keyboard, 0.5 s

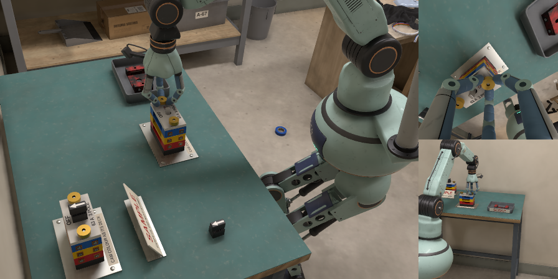R -61 686 887, 0 100 0, 70 0 71, 18, tips 0 -18 146, 15 9 146, -13 10 146. Camera 796, 6 68 74, 100 -9 0

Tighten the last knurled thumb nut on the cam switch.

> e8 z3 thumb 0 -9 3 index 13 6 5 middle -10 13 6
